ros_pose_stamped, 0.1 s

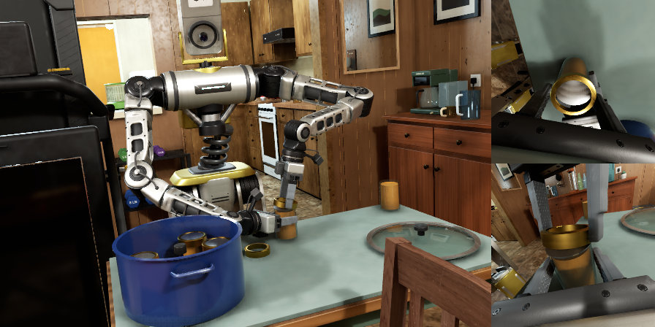R 316 125 76, -39 90 -17, 92 40 0, 66. L 316 133 126, -4 -24 -97, 98 -17 0, 71. Base. Camera 1526 -345 492, -94 28 -18, 30 95 -9
right_pose: {position: {x: 0.3162, y: 0.1246, z: 0.0763}, orientation: {x: -0.421, y: -0.640, z: -0.353, w: 0.537}}
right_gripper: {position: 0.0657}
left_pose: {position: {x: 0.3156, y: 0.1331, z: 0.1264}, orientation: {x: 0.760, y: 0.637, z: -0.093, w: 0.081}}
left_gripper: {position: 0.0708}
base: {forward: 0.0000, left: 0.0000, turn_left: 0.000}

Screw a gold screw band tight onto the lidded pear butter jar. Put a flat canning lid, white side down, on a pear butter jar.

right_pose: {position: {x: 0.3167, y: 0.1243, z: 0.0763}, orientation: {x: -0.421, y: -0.640, z: -0.353, w: 0.537}}
right_gripper: {position: 0.0598}
left_pose: {position: {x: 0.3153, y: 0.1281, z: 0.1246}, orientation: {x: 0.764, y: 0.640, z: -0.063, w: 0.056}}
left_gripper: {position: 0.0543}
